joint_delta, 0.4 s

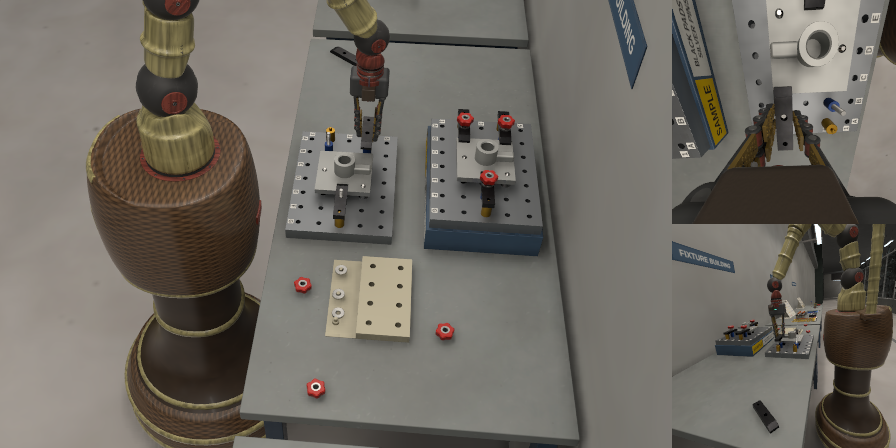R joints -27 11 37 103 1 29 117, 455 220 118, -1 0 -100, -100 1 1, 28. Torso joints 269. Base. Camera 494 -1280 1427, -5 67 -74, 100 8 0

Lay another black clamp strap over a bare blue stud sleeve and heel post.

R500516509493501482498490 B500500500
